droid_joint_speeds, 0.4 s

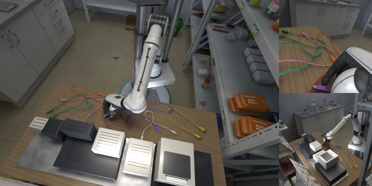R joints 29 20 101 -70 91 130, 440 -414 22, 14 -38 -92, -94 -33 0, 9, tips 21 45 176, 22 87 178, 9 62 106, -14 57 94, -31 56 84. Torso joints 343. Base. Camera 844 -350 810, -54 18 -82, 23 97 5

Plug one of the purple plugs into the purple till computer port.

[0.00, 0.00, 0.00, 0.00, 0.00, 0.00, 0.99, 0.000, 0.016, 0.000, 0.003, -0.015, 0.000, 0.000, 0.000, 0.000, 0.000, 0.000, 0.000, 0.000, 0.000, 0.000, 0.000, 0.000, 0.000, 0.000]
